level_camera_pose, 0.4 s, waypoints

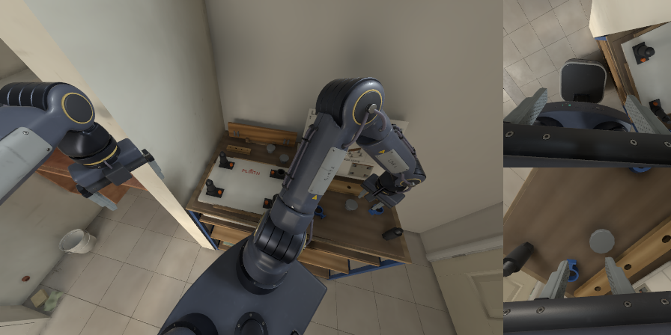R 457 599 299, 11 99 8, -57 0 82, 50. L -285 361 214, 0 100 0, 69 0 73, 110. Base. Head -46 52. Camera 727, 0 79 61, 100 0 0
R614650325511599508443500582050 L429590303500600500569500573110 B500500500 E500500

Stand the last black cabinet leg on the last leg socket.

R637651299511599508443500582050
